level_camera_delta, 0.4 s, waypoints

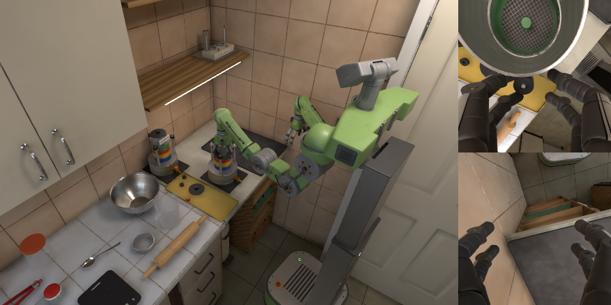R 411 1032 1392, 1 100 0, -76 1 -65, 105, tips 19 -61 146, 18 61 146, -18 61 147, -18 -61 147. L -32 988 1177, 0 100 -1, 100 0 -10, 34, tips 18 24 147, 18 -26 147, -18 -24 147, -18 24 146. Base. Camera 1221, 0 63 77, 100 0 0

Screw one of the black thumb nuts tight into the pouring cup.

R501499499500500500501t500500500i500500501m500500500r500499500 L487499487500479500493t500495500i500504499m500505500r500496500 B500500500
